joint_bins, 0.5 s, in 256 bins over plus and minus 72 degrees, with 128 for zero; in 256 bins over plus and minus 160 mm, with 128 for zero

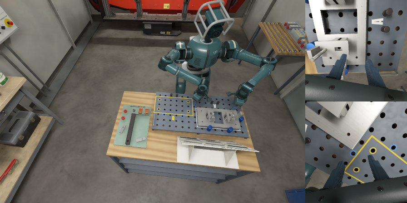R joints 114 27 -114 98 -70 76 22, 454 -95 955, -1 0 -100, 68 -74 0, 55. L joints 107 32 -103 85 -75 88 -60, 515 158 987, 0 0 -100, -93 36 0, 44. Torso joints 348. Base. Camera 1113 -424 1915, -57 -2 -82, 0 100 -3

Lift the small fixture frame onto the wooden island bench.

121 93 127 74 140 135 179 154 126 125 127 102 128 132 129 109 128 128 128 128
